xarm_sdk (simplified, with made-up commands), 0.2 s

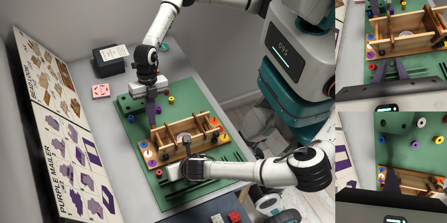R 557 -77 92, 5 33 -94, -100 -6 -7, 0. L 522 86 27, 3 -57 -82, -100 -5 0, 33. Base. Camera 758 681 1114, -20 -60 -78, -95 32 0
right.set_servo_cartesian([557.0, -76.6, 91.6, -175.8, 18.8, -85.1])
right.set_gripper_position(0)
left.set_servo_cartesian([522.4, 85.6, 27.1, 179.8, -34.9, -86.9])
left.set_gripper_position(216)
base.move(0.0, 0.0, 0.0)

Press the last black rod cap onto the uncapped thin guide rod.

right.set_servo_cartesian([557.0, -76.9, 91.8, -175.8, 18.8, -85.1])
left.set_servo_cartesian([522.2, 85.7, 24.2, 179.9, -34.8, -86.9])
